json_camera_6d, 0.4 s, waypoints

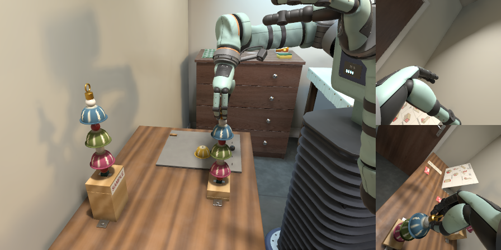R 84 -29 600, 2 89 46, -40 42 -81, 8, tips 11 29 104, 21 50 105, 5 50 105. L 98 -131 276, -98 -9 18, 19 -11 98, 81, tips 13 10 103, 18 -89 104, 3 -90 105. Base. Camera 483, -1 -89 -45
{"right": {"position": [0.084, -0.029, 0.600], "rotation": [0.916, 0.170, -0.364, -0.401, 0.424, -0.812], "gripper": 0.008, "thumb": [0.011, 0.029, 0.104], "index": [0.021, 0.050, 0.105], "middle": [0.005, 0.050, 0.105]}, "left": {"position": [0.098, -0.131, 0.276], "rotation": [0.063, -0.990, -0.124, 0.192, -0.110, 0.975], "gripper": 0.081, "thumb": [0.013, 0.010, 0.103], "index": [0.018, -0.089, 0.104], "middle": [0.003, -0.090, 0.105]}, "base": [0.000, 0.000, 0.000]}

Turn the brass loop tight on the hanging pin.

{"right": {"position": [0.086, -0.028, 0.597], "rotation": [0.270, 0.432, -0.861, -0.963, 0.140, -0.232], "gripper": 0.000, "thumb": [0.014, 0.040, 0.101], "index": [0.019, 0.043, 0.103], "middle": [0.005, 0.046, 0.103]}, "left": {"position": [0.099, -0.131, 0.276], "rotation": [0.063, -0.990, -0.124, 0.191, -0.110, 0.975], "gripper": 0.081, "thumb": [0.013, 0.010, 0.103], "index": [0.018, -0.089, 0.104], "middle": [0.003, -0.089, 0.105]}, "base": [0.000, 0.000, -0.001]}
